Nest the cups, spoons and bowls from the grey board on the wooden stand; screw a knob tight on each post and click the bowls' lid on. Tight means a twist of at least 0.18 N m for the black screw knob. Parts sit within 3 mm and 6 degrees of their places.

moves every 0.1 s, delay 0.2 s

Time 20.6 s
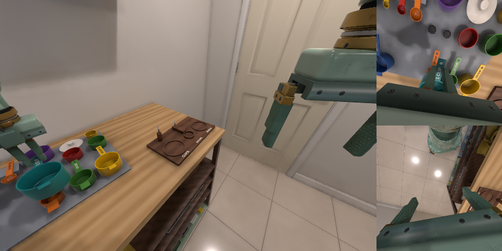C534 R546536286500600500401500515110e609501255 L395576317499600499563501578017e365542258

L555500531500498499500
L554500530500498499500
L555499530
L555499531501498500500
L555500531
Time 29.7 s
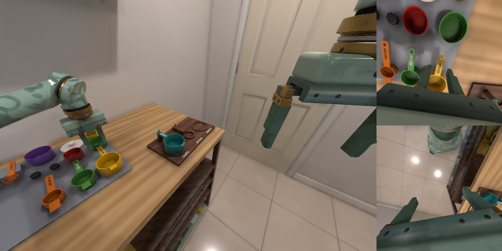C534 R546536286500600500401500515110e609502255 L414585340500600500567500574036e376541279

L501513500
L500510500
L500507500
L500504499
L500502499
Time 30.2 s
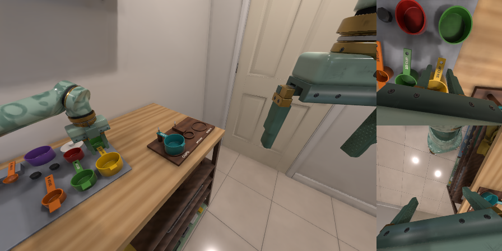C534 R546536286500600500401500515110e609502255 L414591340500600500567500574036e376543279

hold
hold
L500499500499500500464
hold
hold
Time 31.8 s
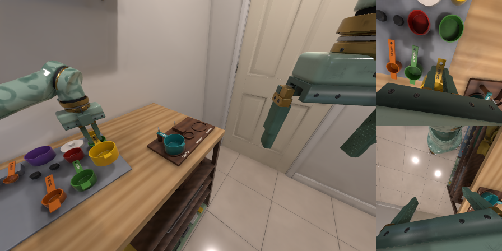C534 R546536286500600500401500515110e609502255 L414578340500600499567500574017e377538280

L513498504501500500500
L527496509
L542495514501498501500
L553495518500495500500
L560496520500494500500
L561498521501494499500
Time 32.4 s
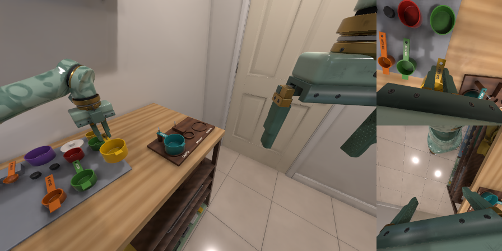C534 R547536286500600500401500515110e609502255 L424577344500600500566500575017e382537287

L561499521501496499500
L559500520501497499500
L555500518
L548500516
L536499513
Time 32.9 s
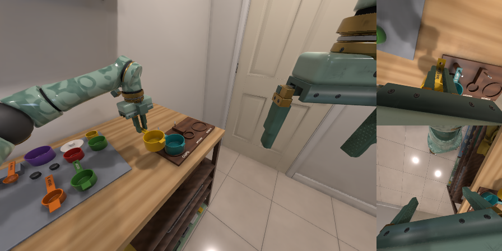C534 R546536286500600500401500515110e609502255 L456576355500600500559500581017e407536304

L524499509500500500500
L513499504
L505499501
hold
hold
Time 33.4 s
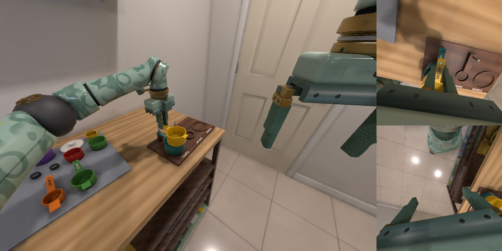C534 R546536286500600500401500515110e609502255 L474576361500600500559500581017e425535310

hold
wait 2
L496500502
L493501504
L491501505
L492501504
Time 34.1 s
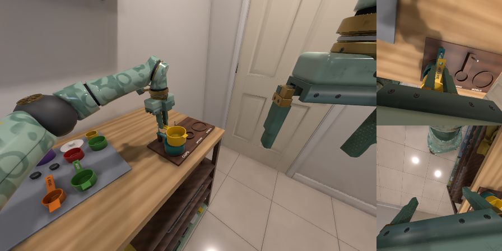C534 R546536286500600500401500515110e609502255 L473577362500600500559500581017e424535310

L495502502
L498503500
L500505500
L500508500
L500510499
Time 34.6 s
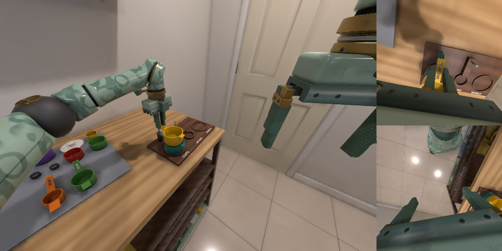C534 R547536286500600500401500515110e609502255 L470579363500600500559500581017e423536310

L500509499
L500505499
hold
hold
hold
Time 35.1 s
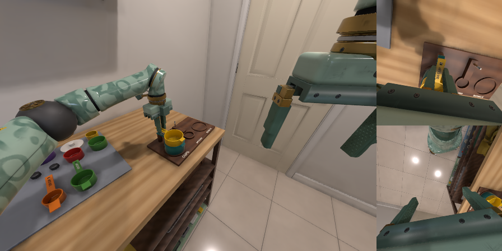C534 R546536286500600500401500515110e609502255 L470582363500600500559500581017e423539310

L500500500
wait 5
L500501499
L500503499
L500504499
L500504499
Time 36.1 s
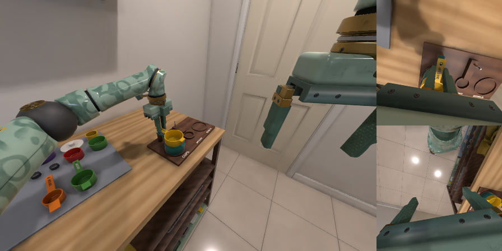C534 R546536286500600500401500515110e609502255 L470583363500600500559500581017e423539310

L500504500
L500504500
L500505499
L500505499
L500504500
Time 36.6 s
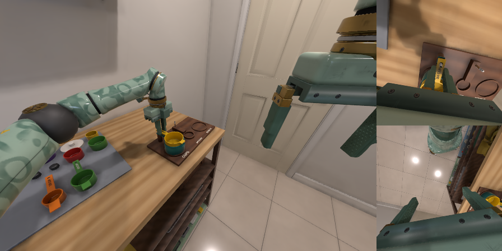C534 R546536286500600500401500515110e609502255 L470586364500600500559500581017e423540310

L500504500
L500503499
hold
hold
L500500499501500500519
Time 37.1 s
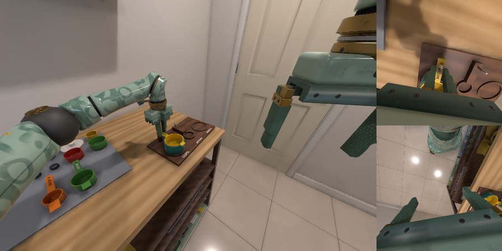C534 R546536286500600500401500515110e609502255 L470588364500600500559500581017e422542310

hold
hold
hold
L500493500
L500480500
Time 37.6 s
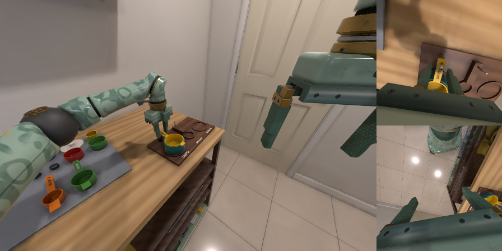C534 R547536286500600500401500515110e609502255 L470588363500600501559499581036e422542310

L492471493
L477469482
L463477471
L454489464
L450497461499501500500
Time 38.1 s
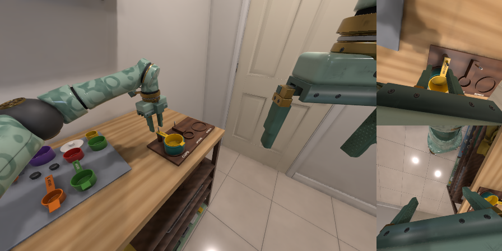C534 R546536286500600500401500515110e609502255 L464577359500600501559499581036e417536308

L448500460499502500500
L448501460499502500500
L448501460499502500500
L449501460
L448501459498502501500
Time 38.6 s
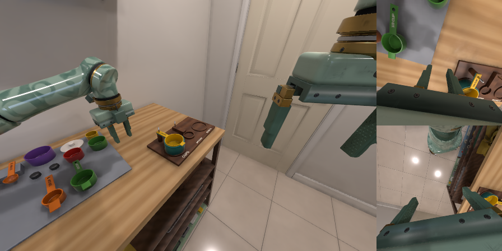C534 R547536286500600500401500515110e609502255 L435576337501600502561498579036e383538288

L449501460
L449501460499502500500
L449501460499502500500
L449500461499502500500
L449500460499502501500
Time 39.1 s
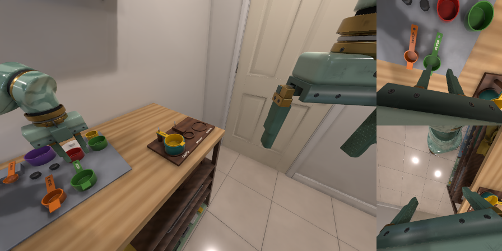C534 R547536286500600500401500515110e609502255 L408576316501600501564499577036e366542260

L449501460500502501500
L449501461
L449501460499502500500
L450502461
L449505462499501501500
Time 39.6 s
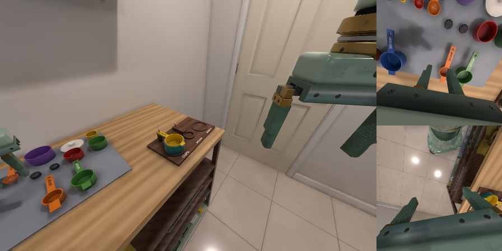C534 R547536286500600500401500515110e609502255 L380577295501600501566498575036e361547229

L453511464
L460518469500501501500
L469519476
L478516483
L487510489
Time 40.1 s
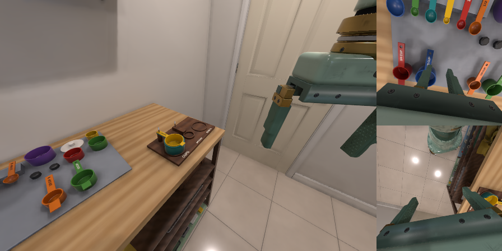C534 R547536286500600500401500515110e609502255 L359583279501600501568499574036e364547211

L494504495
hold
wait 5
L500500500
hold
hold
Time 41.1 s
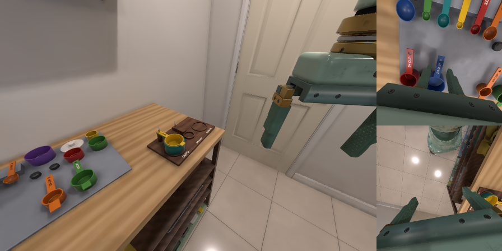C534 R546536286500600500401500515110e609502255 L354587276500600501568499574036e366547206

L501507499
L502515499499500500500
L501516499
L501512500
L500507499
hold
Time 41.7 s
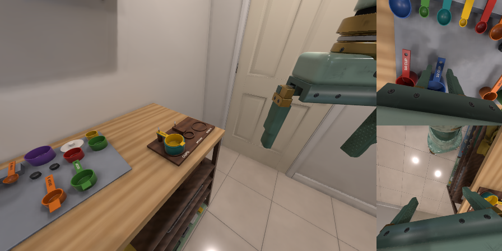C534 R547536286500600500401500515110e609502255 L355592276500600500568500574036e366549205

L500500500
L500500500500499500464
hold
hold
hold
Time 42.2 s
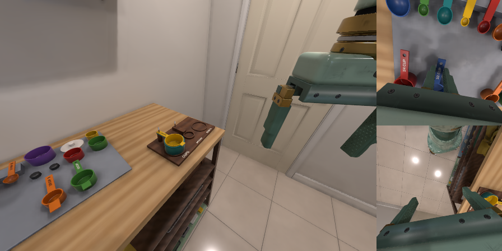C534 R547536286500600500401500515110e609502255 L355594275500600500567500574017e366550205

L500497500
L501488500
L501479500e499494501
L500472499e498491504
L500472499
L500482499
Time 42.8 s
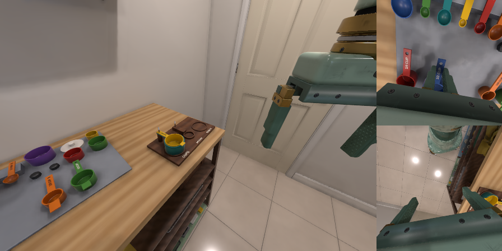C534 R547536286500600500401500515110e609502255 L355589276500600500567500574017e366548205

L500493500
hold
hold
hold
L510497507
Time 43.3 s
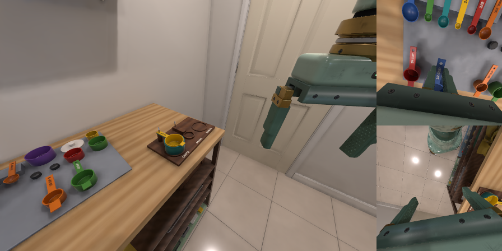C534 R547537286500600500401500515110e609502255 L355581276500600500567500574017e366545207

L523493516
L536490525
L545489531e490504536
L550492535500499500500
L552495537500498500500
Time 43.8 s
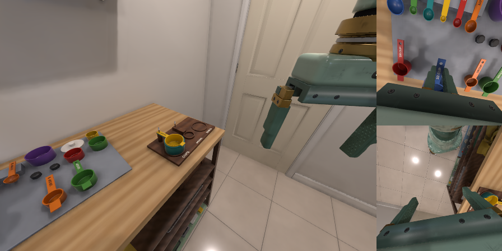C534 R547537286500600500401500515110e609502255 L369578286500600500567500574017e363545217

L553498537500498499500
L552499537501498499500
L552499537501498499500
L552499537500498499500
L553500538500498499500
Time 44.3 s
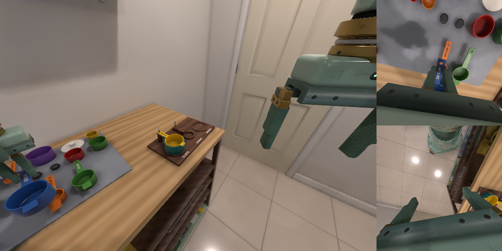C534 R547537286500600500401500515110e609502255 L394577304499600500564500577017e361545240

L552500537501498499500
L552499537501498499500
L553499538501498499500
L553500538501497500500
L552500537
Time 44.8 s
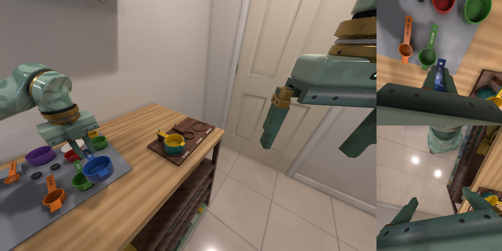C534 R547537286500600500401500515110e609502256 L426577326500600500561500579017e375541278

L552499537501499499500
L552499538501499499500
L552500538
L552500538
L547500535
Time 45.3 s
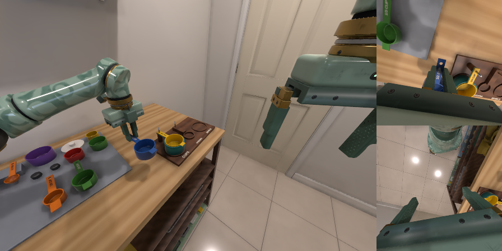C534 R547537286500600500401500515110e609502255 L454577346500600499559501581017e400539301

L541501530
L531502523
L520502516
L510501509
hold
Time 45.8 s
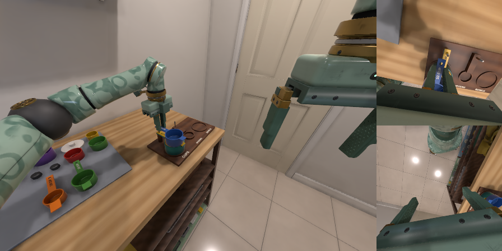C534 R547537286500600500401500515110e609502255 L473577359500600500559500581017e421537309

L500500500
hold
hold
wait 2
L496500503
L492501505
